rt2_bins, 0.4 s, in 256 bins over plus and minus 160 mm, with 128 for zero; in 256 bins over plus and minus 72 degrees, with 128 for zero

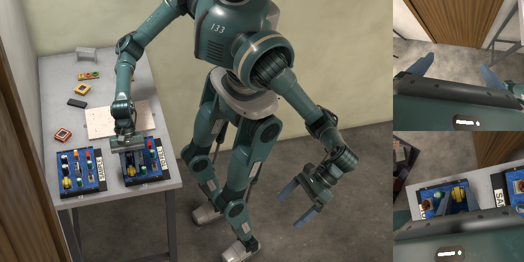R 460 87 862, 15 48 -86, 96 -27 1, 32. L 174 559 1016, 75 -3 -66, -24 -94 -23, 110. Base. Camera 848 1212 2300, -34 -59 -73, -87 49 0

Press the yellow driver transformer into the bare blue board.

0 118 119 175 124 130 107 180 128 128 128 128 128 128 0 128 128 128
